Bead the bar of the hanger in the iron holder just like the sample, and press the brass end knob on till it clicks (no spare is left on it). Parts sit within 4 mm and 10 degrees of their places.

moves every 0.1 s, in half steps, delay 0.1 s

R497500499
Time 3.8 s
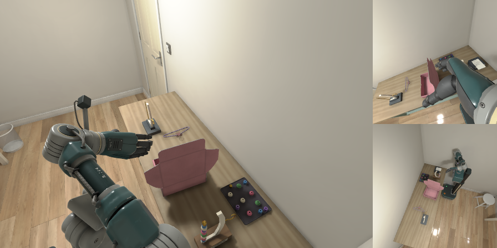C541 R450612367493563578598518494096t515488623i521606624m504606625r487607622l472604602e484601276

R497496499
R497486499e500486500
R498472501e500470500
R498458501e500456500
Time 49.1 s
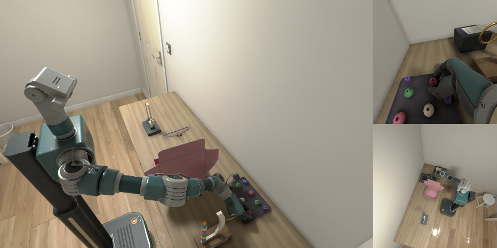C541 R567745368570571506509500400015t515526624i515568625m507544574r490540566l478539560e481662349

Rt500504500i500496500
hold
Rt500502499i500497499l501500499
Rt500507498i501493498m500500497r500500497l501500497
R498484500t500509497i501491497
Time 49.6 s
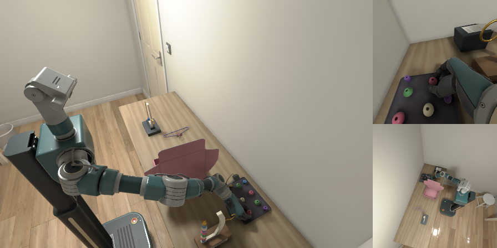C541 R567746368570571507509500400010t515529625i515565626m507544574r490540566l478539560e481663349

R498460502t500510498m500500497r500500497
R501434504i502491498m500500497r500500497l501500497
R507416509t501510498m500500497
R516402517500498500500i501490497m500500497r500500497
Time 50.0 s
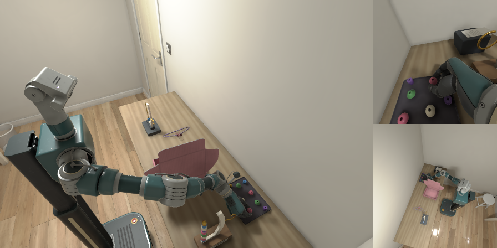C541 R567739368570571507509500400009t515530624i515564625m507544571r490540562l479539556e481658347

R524392524500496500500m500500497r500500497l500500498
R528386527500496500500m500500497l500500498
R530386529500496500500t502511497m500500497r500501497l500501498
R528390529500496500500
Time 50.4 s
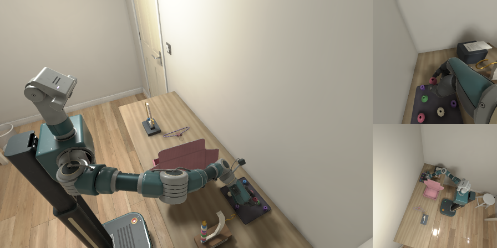C541 R573716373570571508512500401009t515530624i515563625m507544566r490540559l479539553e482645345

R526398528500496500500i502489497m500500497l500501499
R520404529500496500500t501511497r499501499l500501499
R514412529500496500500m500501498
R505416529500496498500t500512497r500501499l500501499
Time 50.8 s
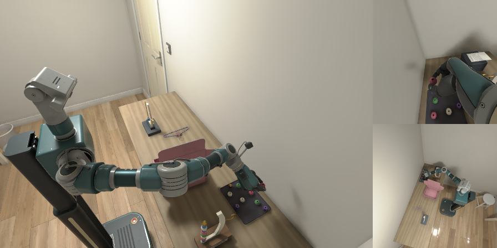C541 R578699378570571510514500401009t516530624i515564625m507544564r490541557l479541552e482638346

R499422530i501488497r500502499e497464520
R493424533500496500500
R486426534i502488496
R480430535500498500500t501512496
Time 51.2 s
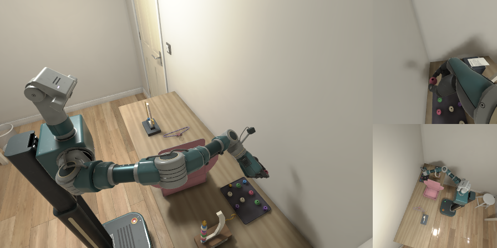C541 R578683384570571512517500401009t515530624i515564625m507545563r490543556l478542551e481630349

R476432537500498500500
R469436540500496500500
R463438541
R455440543500496500500
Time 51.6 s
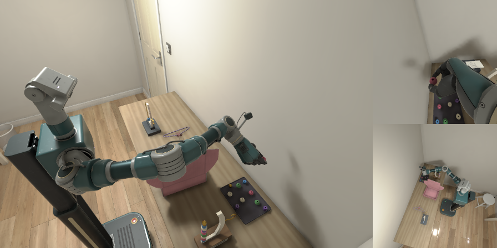C541 R574669391569571513519500402009t515530624i516564625m507545563r490543556l478542551e480623350

R448438546
R439440549500496500500
R435442552
R433446552500496500500
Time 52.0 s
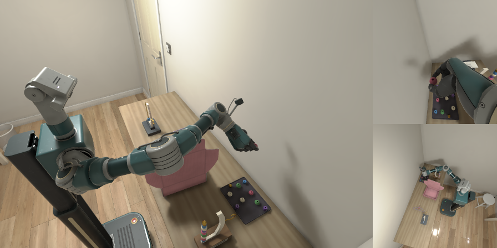C541 R565658400569571515521500402009t515530624i516564625m507545563r490543556l478542551e478616352

R431452550500496500500
R428460547500496500500
R426466545
R424472544502496500500
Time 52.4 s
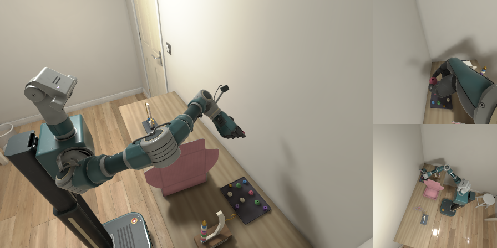C541 R551648410569571517524500403009t515530624i516564625m507545563r490543556l478542551e475610353

R422478542t502512497
R421486538500496500500
R421492536e487476518
R420500534500496500500e478464521
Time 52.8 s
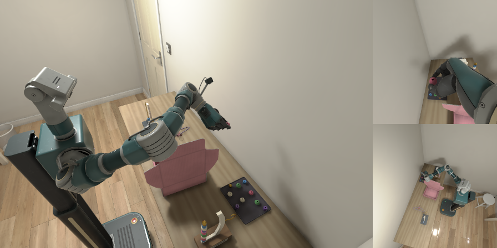C541 R536644418568570519526500403009t516530624i516563625m507545563r490543556l478542551e473605356

R413506535500496500500e472454526
R403512535500496502500e467454529
R393516537500496502500e461452538
R393520535e467464541
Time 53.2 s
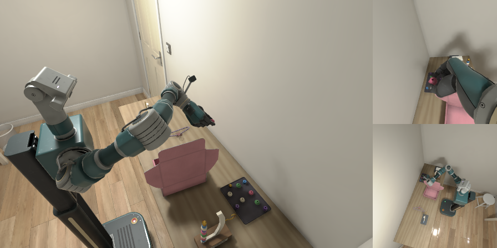C541 R519645424568570520529500404009t516530624i516563625m507545563r490543556l478542551e468597361

R402518533500498500500e478480539
R429514525e489494529
R464506512
hold
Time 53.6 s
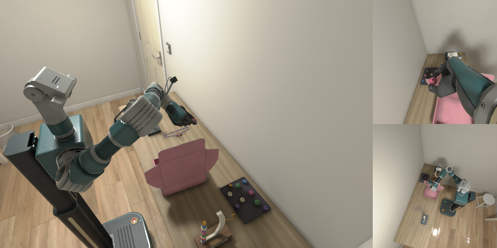C541 R501648430568570521530500405009t516530624i516563625m507545563r490543556l478542551e462592368

hold
hold
hold
hold
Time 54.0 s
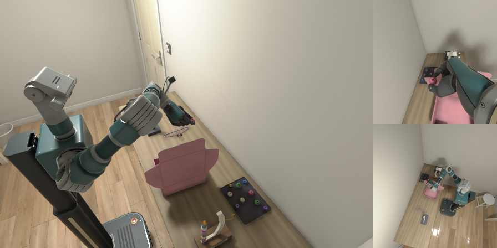C541 R500649430567571521530500405009t516530624i516563625m507545563r490543556l478542551e462591368

R495500503
hold
R495500503
hold
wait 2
